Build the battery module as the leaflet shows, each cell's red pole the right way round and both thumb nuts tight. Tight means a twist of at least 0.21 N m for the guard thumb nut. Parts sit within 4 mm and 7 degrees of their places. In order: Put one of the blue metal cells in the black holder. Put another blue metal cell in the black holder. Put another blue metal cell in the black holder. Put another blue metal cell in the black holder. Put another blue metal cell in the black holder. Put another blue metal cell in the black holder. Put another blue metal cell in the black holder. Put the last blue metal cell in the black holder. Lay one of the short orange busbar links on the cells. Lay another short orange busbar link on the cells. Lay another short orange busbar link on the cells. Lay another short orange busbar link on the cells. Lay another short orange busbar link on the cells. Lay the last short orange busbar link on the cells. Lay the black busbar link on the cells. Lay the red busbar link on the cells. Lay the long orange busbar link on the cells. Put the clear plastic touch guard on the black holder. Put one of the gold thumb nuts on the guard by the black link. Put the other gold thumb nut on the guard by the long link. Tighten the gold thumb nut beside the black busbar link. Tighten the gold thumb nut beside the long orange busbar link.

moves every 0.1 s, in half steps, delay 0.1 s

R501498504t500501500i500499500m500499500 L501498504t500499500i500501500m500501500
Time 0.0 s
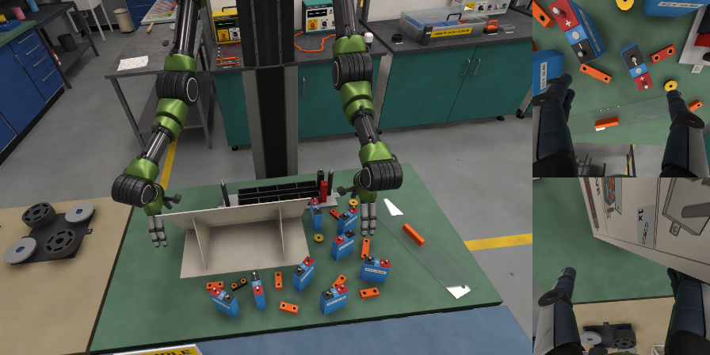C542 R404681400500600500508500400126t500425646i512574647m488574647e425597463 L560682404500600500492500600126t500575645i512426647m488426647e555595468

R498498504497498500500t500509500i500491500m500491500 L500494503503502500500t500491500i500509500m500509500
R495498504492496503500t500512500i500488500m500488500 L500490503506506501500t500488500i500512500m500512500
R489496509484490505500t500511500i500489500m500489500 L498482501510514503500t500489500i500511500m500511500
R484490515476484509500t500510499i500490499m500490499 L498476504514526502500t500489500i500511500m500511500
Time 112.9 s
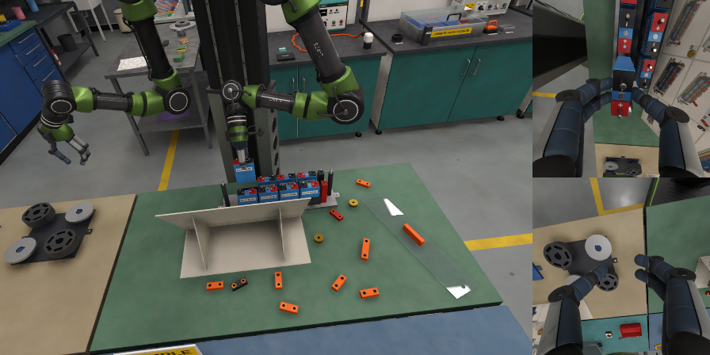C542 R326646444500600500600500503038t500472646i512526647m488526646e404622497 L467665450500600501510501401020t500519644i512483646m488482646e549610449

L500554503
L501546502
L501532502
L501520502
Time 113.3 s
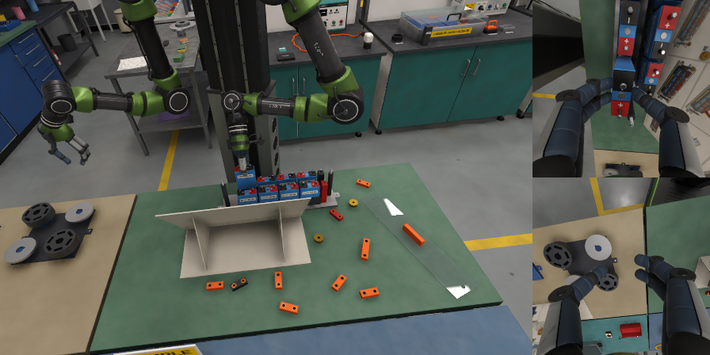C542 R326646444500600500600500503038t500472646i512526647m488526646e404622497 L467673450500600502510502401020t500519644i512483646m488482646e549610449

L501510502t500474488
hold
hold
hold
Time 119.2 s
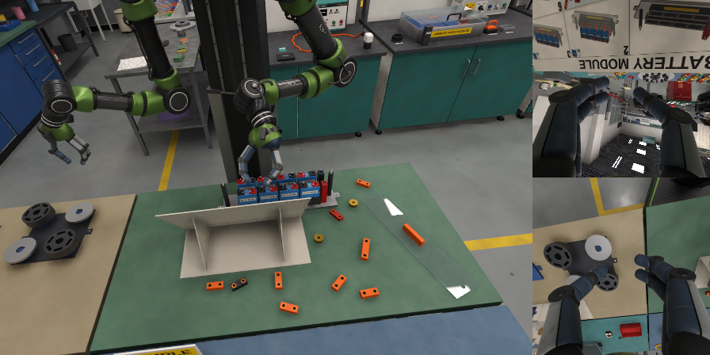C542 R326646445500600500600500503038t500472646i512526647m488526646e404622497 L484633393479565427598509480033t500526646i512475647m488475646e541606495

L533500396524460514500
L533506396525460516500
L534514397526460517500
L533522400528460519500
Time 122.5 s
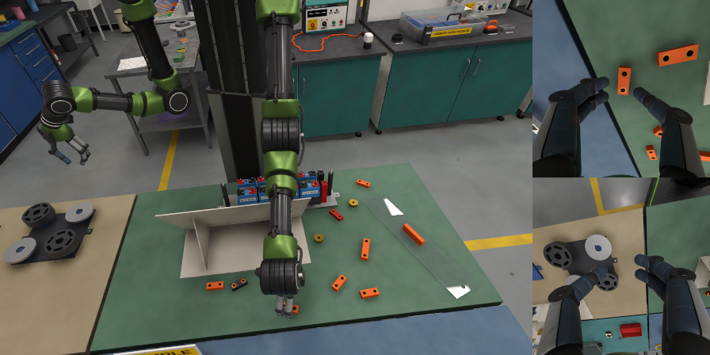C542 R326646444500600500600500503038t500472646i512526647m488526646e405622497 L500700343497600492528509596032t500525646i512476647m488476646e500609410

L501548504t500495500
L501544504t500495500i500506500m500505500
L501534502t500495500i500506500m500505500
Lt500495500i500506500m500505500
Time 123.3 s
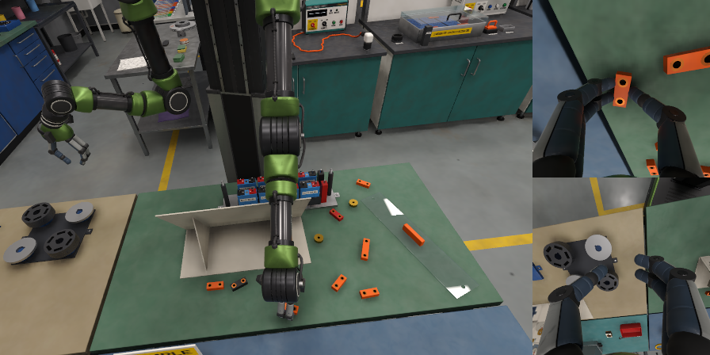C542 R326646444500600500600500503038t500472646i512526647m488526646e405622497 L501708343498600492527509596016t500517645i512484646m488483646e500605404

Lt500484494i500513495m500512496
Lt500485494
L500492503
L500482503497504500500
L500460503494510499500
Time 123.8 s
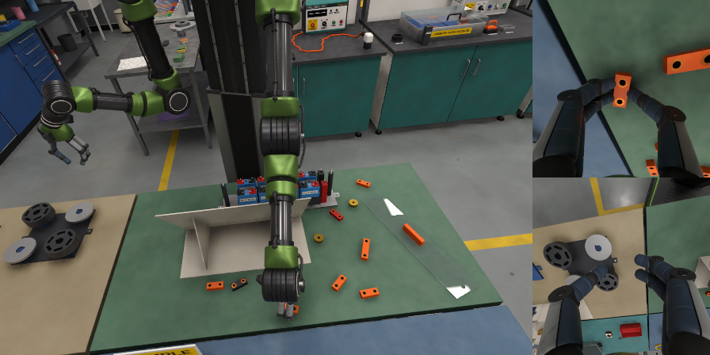C542 R326646444500600500600500503038t500472646i512526647m488526646e405622497 L500707343498600491527509596015t500516645i512485646m488484646e500606405

L500440503490520497500
L501420504485530497500
L501406507481538495500
L500402510477542493500
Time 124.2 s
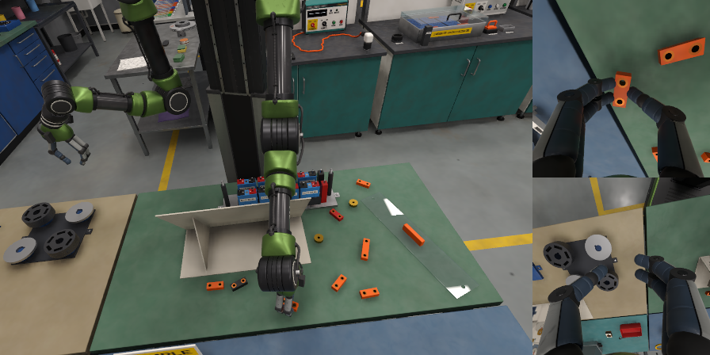C542 R326646444500600500600500503038t500472646i512526647m488526646e405622497 L501697343497599485539514591015t500516645i512485646m488484646e500613418

L499400511473544491500
L500402513471544489500
L501402514473544488500
L501400517475544487500
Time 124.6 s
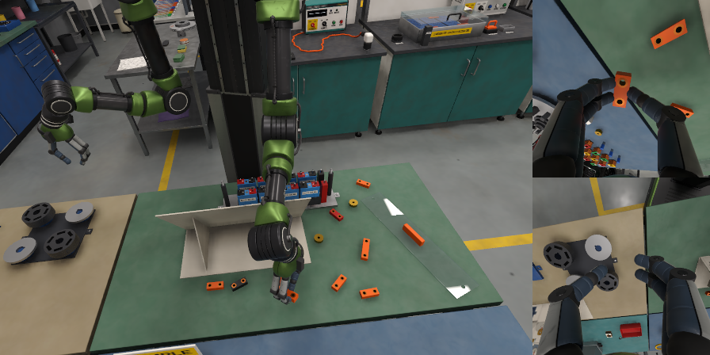C542 R326646444500600500600500503038t500472646i512526647m488526646e404622497 L501682344497596472560524577015t500516645i512485646m488484646e500619432

L498398520478544484500
L497396522481546482500
L497396528482546481500
L494396535485546481500
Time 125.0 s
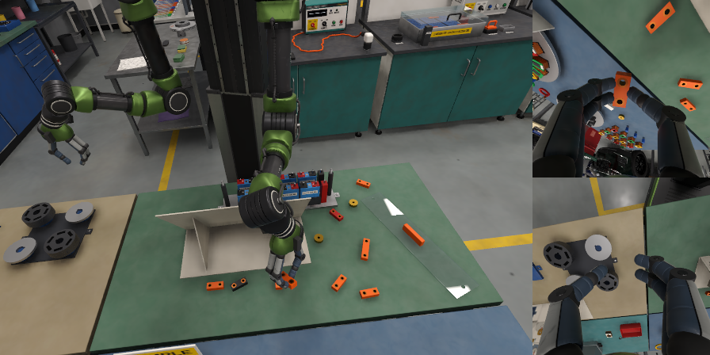C542 R326646444500600500600500503038t500472646i512526647m488526646e404622497 L500667347497593462578526557015t500516645i512485646m488484646e500621443

L494400541487546480500
L493404549487546480500
L490408556486546478500
L488414563481546479500
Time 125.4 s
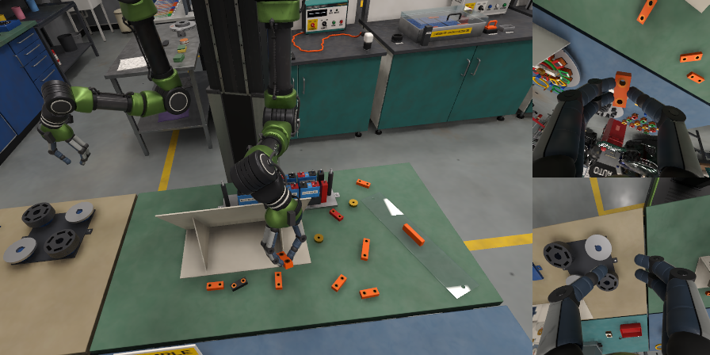C542 R326646444500600500600500503038t500472646i512526647m488526646e404622497 L499652353497590457592520535015t500516645i512485646m488484646e501622453

L486422570478544479500
L485430578477544480500
L484438584477542480500
L482444588477542480500
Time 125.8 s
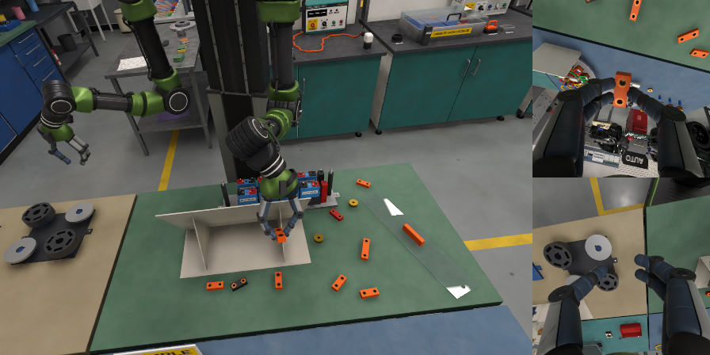C542 R326646444500600500600500503038t500472646i512526647m488526646e404622497 L497641364495585448599512511015t500516645i512485646m488484646e506622468

L482452590477540480500
L480462592474540480500
L480470592472538481500
L480478592469538483500t500486495m500512495
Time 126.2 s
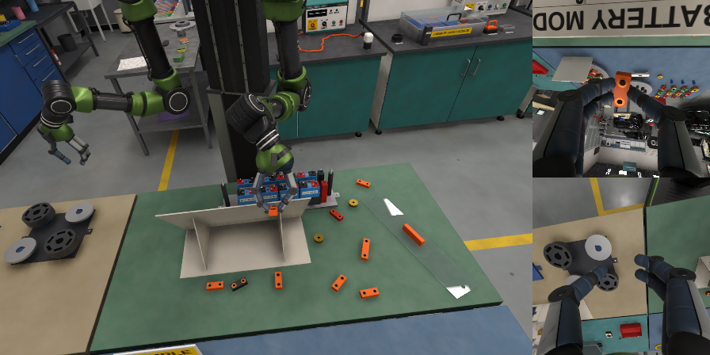C542 R326646444500600500600500503038t500472646i512526647m488526646e404622497 L493634377492578438599501489015t500516645i512485646m488484646e517617487

L481484589466536486500
L479492590469536486500
L479498590475536487500
L478504591482536486500
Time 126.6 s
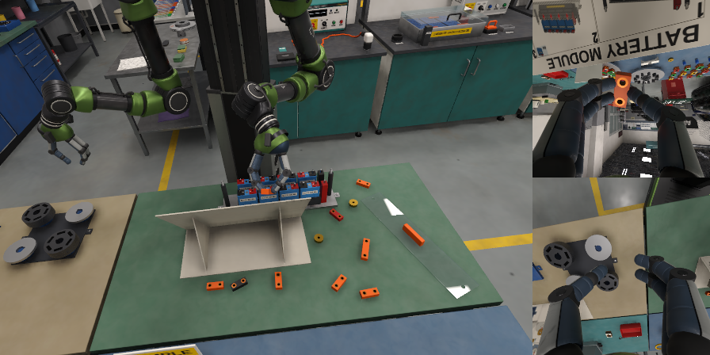C542 R326646444500600500600500503038t500472646i512526647m488526646e404622497 L490632391486569429595490471015t500516645i512485646m488484646e539606498

L479508590489538486500
L481512586493536485500
L482514580497536487500
L481518573502534486500
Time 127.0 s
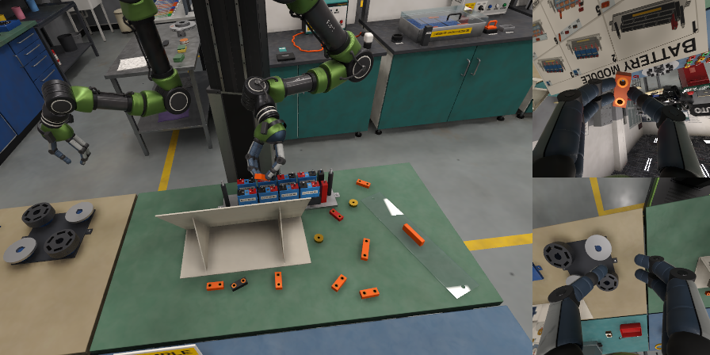C542 R326646444500600500600500503038t500472646i512526647m488526646e404622497 L487634404477566429587481454015t500516645i512485646m488484646e565596482

L482522570509534485500
L480526569515534483500
L482530568521534481500
L481532566525534480500
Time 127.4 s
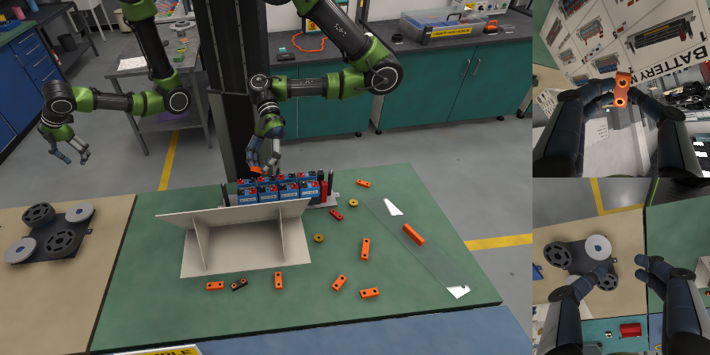C542 R326646444500600500600500503038t500472646i512526647m488526646e404622497 L484637415470572437576478439015t500516645i512485646m488484646e572592450

L482538565528536481500
L484542564528536481500
L486544560528536481500
L488546553530534479500
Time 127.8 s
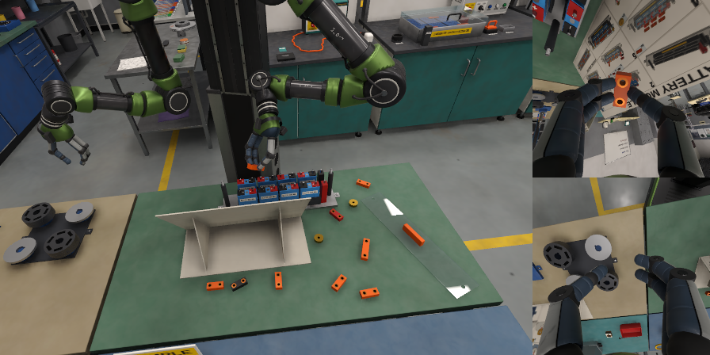C542 R326646444500600500600500503038t500472646i512526647m488526646e404622497 L481644424467583454561481423015t500516645i512485646m488484646e569591436

L487546545530532477500
L488546540531530475500
L487546535533530474500
L489548531532530473500
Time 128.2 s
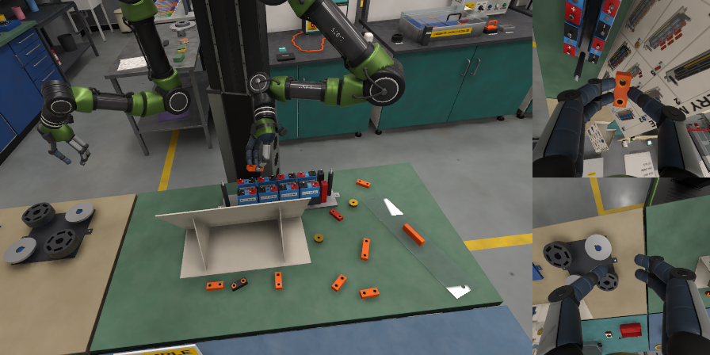C542 R326646444500600500600500503038t500472646i512526647m488526646e404622497 L479651431473592473545487412015t500516645i512485646m488484646e571593447

L488550527532530473500
L489552521529532472500
L490558516529532472500
L490564513527534473500
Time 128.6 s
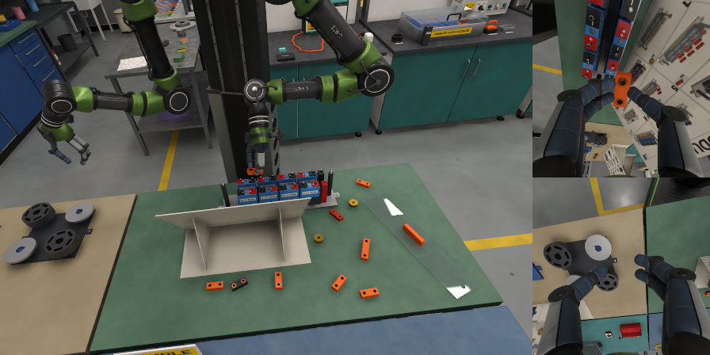C542 R326646444500600500600500503038t500472646i512526647m488526646e404622497 L478660435485599492529497404015t500516645i512485646m488484646e566597467

L493570511524534476500
L493570508522530480500
L497566505516524485500
L498556504511516491500
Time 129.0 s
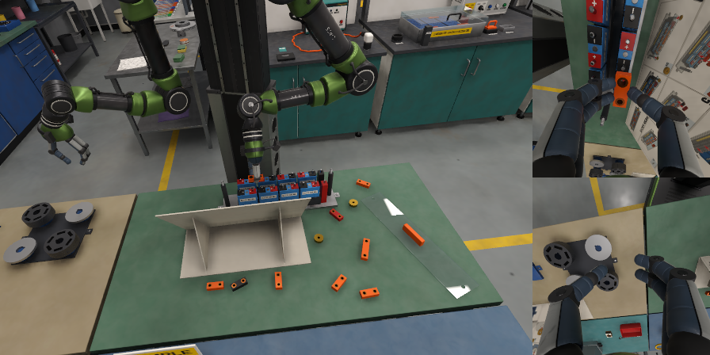C542 R326646444500600500600500503038t500472646i512526647m488526646e404622497 L477670437497600506513506401015t500516645i512485646m488484646e558603476

L500540503
L501526502
hold
hold
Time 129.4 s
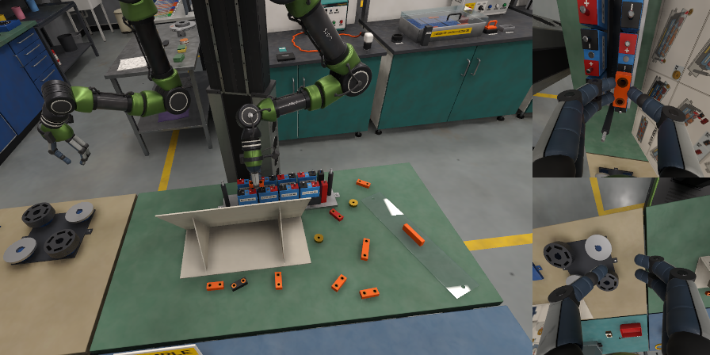C542 R326646444500600500600500503038t500472646i512526647m488526646e404622497 L477676437499600509509509401015t500516645i512485646m488484646e556604478

hold
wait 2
L498504501496496498500
L498508501492494496500
L497512502491494495500
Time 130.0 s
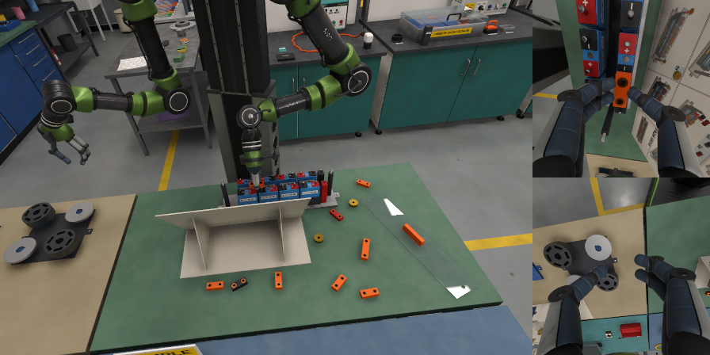C542 R326646444500600500600500503038t500472646i512526647m488526646e404622497 L477676437499600508510508401015t500516645i512485646m488484646e557604476

L498514501
L498514501
L498514501
L498514501
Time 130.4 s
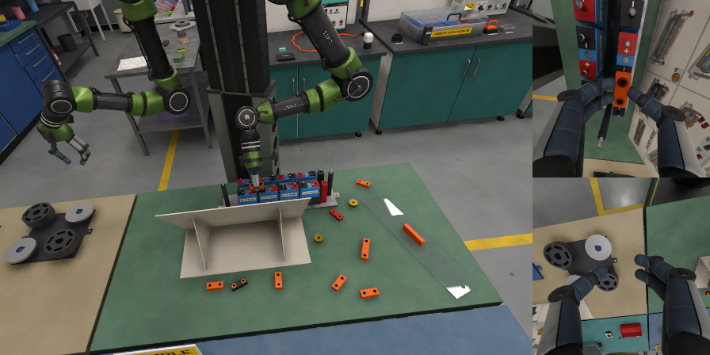C542 R326646444500600500600500503038t500472646i512526647m488526646e404622497 L477678437501600504512504401015t500516645i512485646m488484646e556605472

L498514501
L501516502
L501514502
L501510502
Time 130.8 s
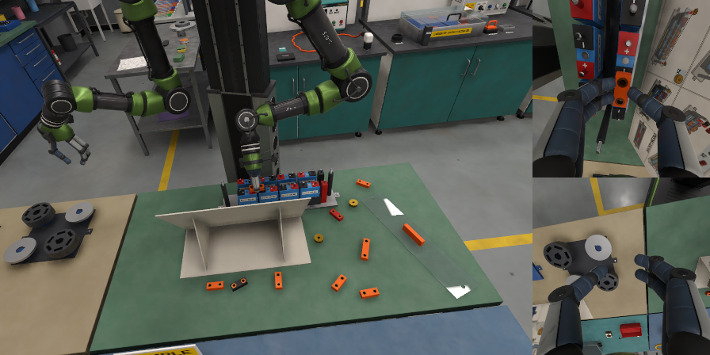C542 R326646444500600500600500503038t500472646i512526647m488526646e404622497 L477681437501600504513504401015t500516645i512485646m488484646e556605472

L500506500
hold
hold
hold
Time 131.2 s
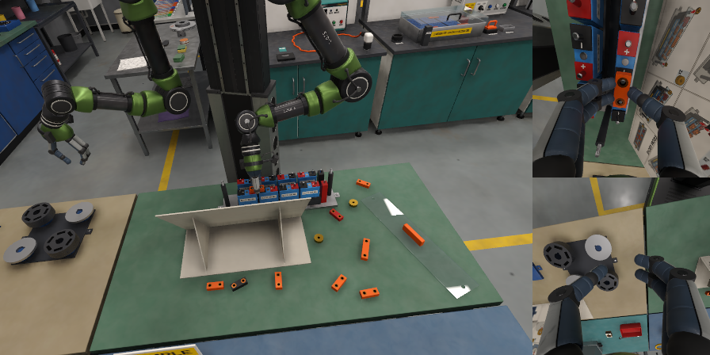C542 R326646444500600500600500503038t500472646i512526647m488526646e404622497 L477681437501600504513504401015t500516645i512485646m488485646e556605472

Lt500492497i500507498m500507498
L500500500t500499500i500501500m500501500
Lt500501500i500499500m500499500
L501498502t500503500i500497500m500497500
L501492502t500504500i500496500m500496500
L500480500t500499500i500501500m500501500
L501454492499500498500t500505500i500494500m500495500
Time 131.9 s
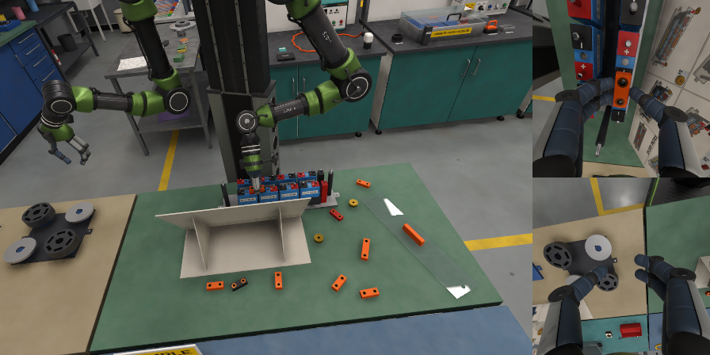C542 R326646444500600500600500503038t500472646i512526647m488526646e404622497 L477681437501600504513504401022t500520645i512481646m488481646e556605472

L504428479t500505500i500494500m500495500
L508404458499496496500t500506500
L512392437499496496500
L517388415499494493500i500498500m500498500
